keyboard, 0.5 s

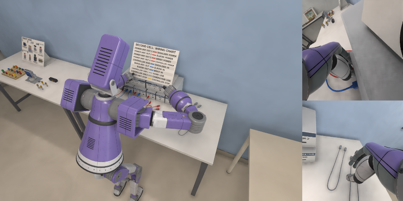R 186 921 916, -2 100 10, 90 -3 42, 25, tips 15 26 125, 24 67 125, 7 67 125, -10 40 66. L -306 1073 1294, 4 99 9, 92 0 -39, 7, tips 14 -36 124, 23 -58 127, 5 -58 125, -10 -43 55. Base. Camera 1113, -2 69 72, 100 3 0

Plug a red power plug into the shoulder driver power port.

L> a5 s2 x7 thumb 0 1 1 index 1 -2 0 middle 1 -1 0
